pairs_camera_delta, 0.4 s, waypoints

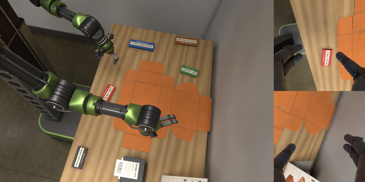R 120 157 978, 57 11 81, 73 -52 -44, 106, tips 0 -62 145, 12 61 146, -12 61 146. L -160 -176 1205, -2 41 91, 89 43 -17, 73, tips 0 46 145, 12 -45 147, -12 -45 147. Base. Camera 1200, 2 -42 -91

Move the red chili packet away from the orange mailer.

R: position x=-3 y=-4 z=-1 rotation rx=-0.2 ry=+0.2 rz=-0.1 grip=+1 thumb thumb_x=+0 thumb_y=+0 thumb_z=+0 index index_x=+0 index_y=+0 index_z=+0 middle middle_x=+0 middle_y=+0 middle_z=+0 | L: position x=-3 y=-3 z=+0 rotation rx=-0.2 ry=+0.2 rz=-0.1 grip=+1 thumb thumb_x=+0 thumb_y=+0 thumb_z=+0 index index_x=+0 index_y=+0 index_z=+0 middle middle_x=+0 middle_y=+0 middle_z=+0 | base forward=+21 left=-12 turn_left=+1.4
